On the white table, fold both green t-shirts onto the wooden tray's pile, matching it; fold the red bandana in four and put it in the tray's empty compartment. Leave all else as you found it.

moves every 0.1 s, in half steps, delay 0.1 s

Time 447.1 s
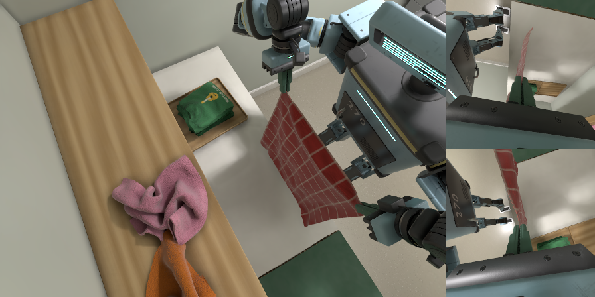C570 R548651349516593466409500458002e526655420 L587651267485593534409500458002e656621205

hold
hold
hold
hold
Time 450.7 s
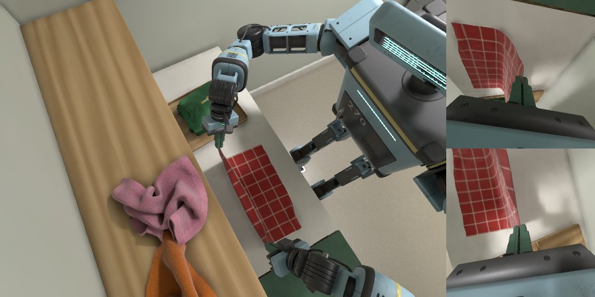C570 R500707327494589456413474459002e531679420 L539708243462589524413473459002e630642205

R475528488 L475526488
R484518492 L485518491
R491508496499502502500 L493508497
L498502499499500502500
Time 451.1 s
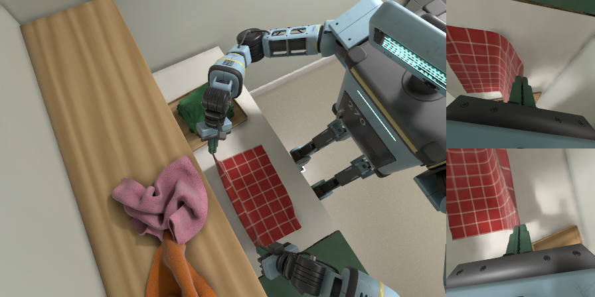C570 R495713324492589455413471459002e531681417 L533713240460589523413471460002e626645206

hold
L500500500
hold
hold
hold
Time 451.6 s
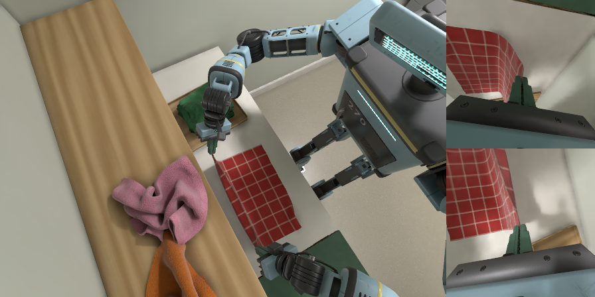C570 R494714324491589455413471460002e531682417 L533714240459589523413470460002e626645206

hold
R514504507499500502500 L514504507497504501500e508492497
R532508513498500504500 L531510514495508502500
R546514519498500504500 L546514519495512502500
R555518524497500505500 L556518522495516502500
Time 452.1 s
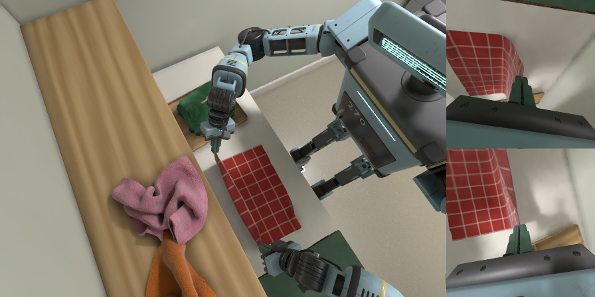C570 R499715326489588454414469460002e532683420 L537715243460589522412469464002e628644206

R557526525497500505500 L560526524492518503500
R555528524497498505500 L557528525491516505500
R555528524497498507500 L554528526491514505500
R552530525497500507500 L552530525493512506500e531506490
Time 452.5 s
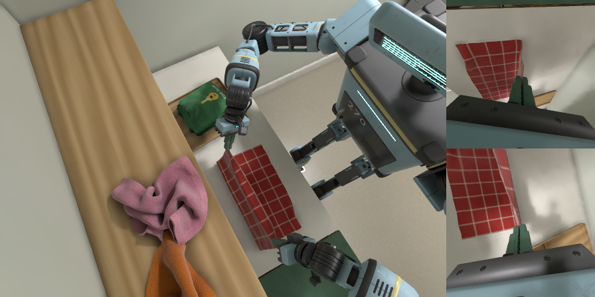C570 R511720331486587452416464460002e537685430 L549720248460589522409465477002e635646203

R551534524496500509500e528504544 L551534524494508508500e530510492
R549538523495500511500 L550536521493504510500
R547538522494500513500 L547540522494500513500
R547542522494500513500 L547542522493500514500e541554493
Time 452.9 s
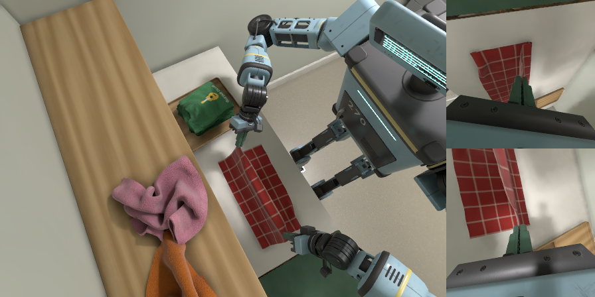C570 R522728336479584449418457462002e543687439 L560728252455587519411458483002e642649201

R543544520493500514500 L543542520493498514500e546568495
R541546521492500516500 L542542518495496515500e551570500
R542546520492500516500 L540544519494498517500e551568504
R538544518493500514500 L536544517492498516500e543562507
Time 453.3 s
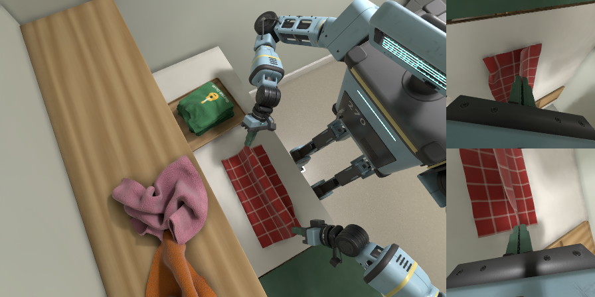C570 R531737341471578445424446464002e551690447 L570737257446583515416448484002e651662200

R525532512495500511500 L525532512495498511500e530544507
R514520509 L513518506497500507500e521524503
R507512503498500504500 L507512503e512514503
R508512502498500504500e522520504 L507512503498500504500e512516503
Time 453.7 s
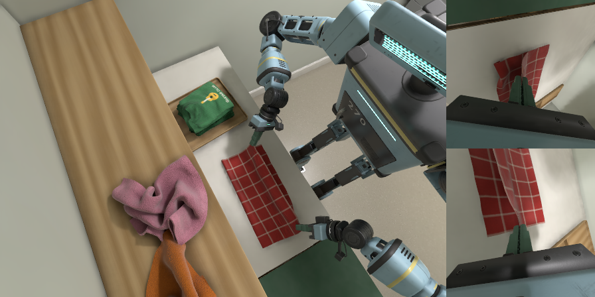C570 R536743343466574443428440466002e557693451 L575743259440579512420441486002e658671202

R508512502498500504500e535532505 L510514502498500504500e514518504
R509512504498500504500e547540504 L508512506500500504500e519524507
R509510500497500505500e559550501 L505510509500502504500e529540514
R508512502e573556499 L506512505498500504500e542552520
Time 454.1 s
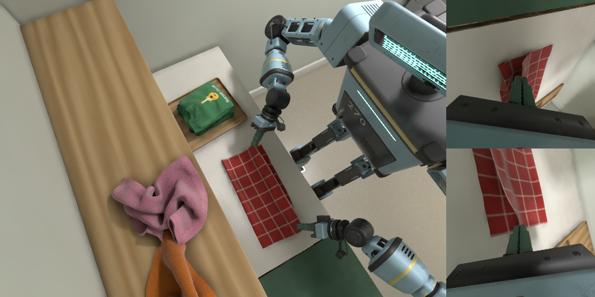C570 R538745343464573441429438466002e564699452 L576746260438577512422439486002e661675203

R506514507498502504500e579554497 L509514500498500504500e550556526
R505516509500502504500e578548495 L509512500497500505500e552556531
R506516507500502504500e575544491 L508514502e550558535
R506512505498500504500e572538488 L508512502497498505500e550554539
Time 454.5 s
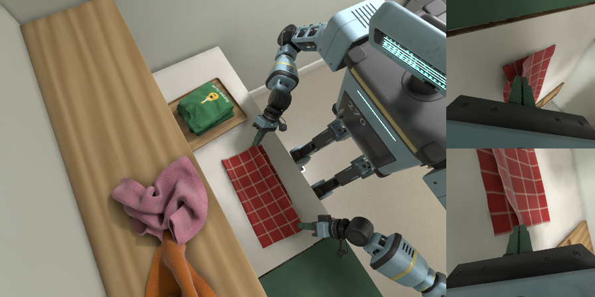C570 R539748344462571441431436467002e579710451 L578748261436576511423437487002e671687208

R505510504498500504500e550524493 L507510499e535536530
Le516516514
hold
hold
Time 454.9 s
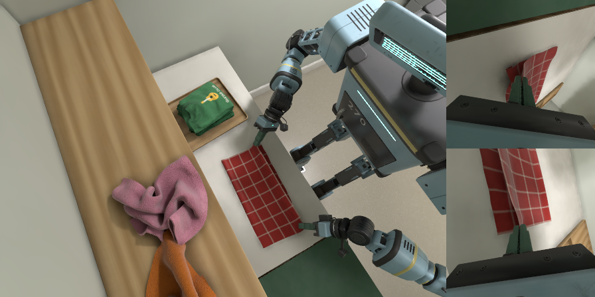C570 R540750345461570440432434468002e589715450 L579750261434575510425436487002e678694213

hold
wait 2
R504502502499500502500e528512493 L501502503499500502500e514518518
R507506503498500504500e555522486 L505504504498500504500e533538538
R514508504497500505500e576528478 L508508506497500505500e550556559
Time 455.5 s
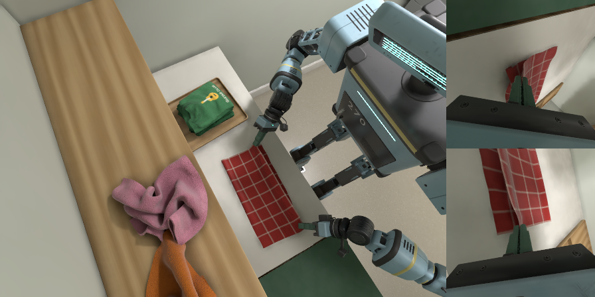C570 R540750345460570440432434468002e591716449 L579750261434575510425435488002e679696215

R513510506497502507500e587526475 L512510503495500506500e559560576
R512512508497502507500e585520474 L513512501495498506500e558556583
R511512510498502508500e572512479 L513510500495498506500e553546580
R510510507e551506486 L511510501496498505500e538532560
